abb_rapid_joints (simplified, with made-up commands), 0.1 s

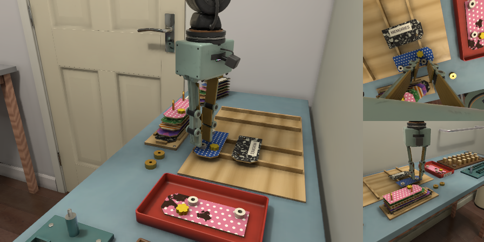R joints -34 36 109 0 35 -121, 630 412 974, 0 0 -100, -41 -91 0, 29. Torso joints 145. Camera 808 -215 1302, -32 86 -41, 94 35 1
MoveAbsJ [-34.4,36.2,108.6,0.3,35.2,-121.5], v10, fine, tool0;
g_MoveTo 29.2;
Set_torso [144.9];

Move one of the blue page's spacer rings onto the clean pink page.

MoveAbsJ [-34.4,36.7,108.8,0.3,34.4,-121.5], v50, fine, tool0;
